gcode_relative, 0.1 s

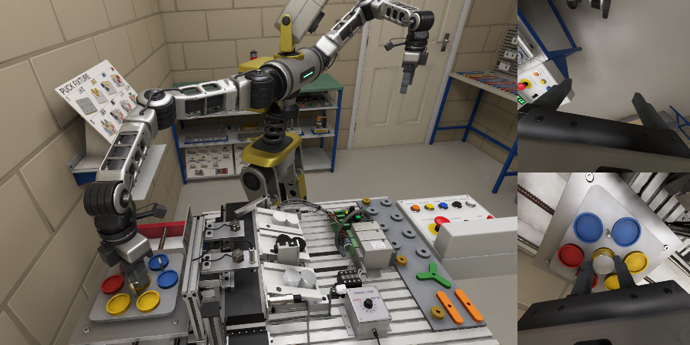R 50 -740 965, 0 0 -100, 100 -6 0, 37. L 396 244 1162, 0 0 -100, 0 100 0, 110. Base. Camera 520 -954 1485, -47 71 -53, 85 53 -4

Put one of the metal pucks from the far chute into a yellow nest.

T1 G91 G1 X-0.3 Y0.2 Z-1.1 A0.0 B0.0 C0.0 S28.5
